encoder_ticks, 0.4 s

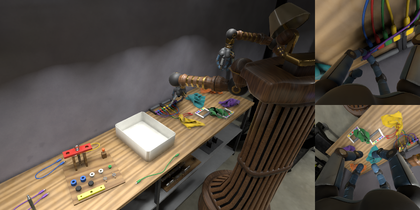R joints 22 105 -76 108 108 -98 54, 547 47 486, 0 0 -100, 81 58 0, 44, tips 0 -32 178, 31 0 179, 0 31 178, -32 0 179. L joints 45 80 -111 85 64 -69 3, 787 344 52, 20 19 -96, -69 73 0, 163, tips 0 148 155, 15 0 181, 0 -34 132, -14 0 180. Torso joints 398. Base. Camera -899 1093 1170, 80 -26 -54, -28 -96 5
2294,3242,1181,3275,3279,934,2660,44,0,-32,178,31,0,179,0,31,178,-32,0,179,2557,2957,789,3011,2772,1267,2086,163,0,148,155,15,0,181,0,-34,132,-14,0,180,398,0,0,2048

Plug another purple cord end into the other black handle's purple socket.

2294,3241,1181,3276,3278,935,2660,44,0,-32,178,31,0,179,0,31,178,-32,0,179,2546,2948,805,2998,2788,1226,2217,163,0,148,155,0,0,173,0,-34,132,2,0,171,399,0,0,2048
